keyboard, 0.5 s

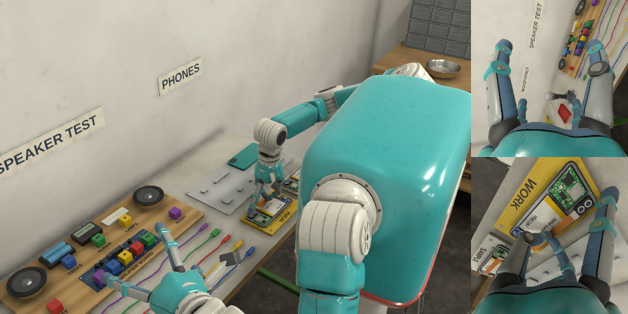R 78 862 1061, -1 100 1, -80 -2 60, 0, tips 0 -5 122, 87 0 116, 0 7 122, -80 0 120. L -134 553 495, -55 30 78, 82 38 44, 126, tips 0 73 123, 73 0 123, 0 -73 123, -73 0 123. Base. Camera 902, -1 56 83, 100 2 0

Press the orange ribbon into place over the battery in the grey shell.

R> d15 f7 s16
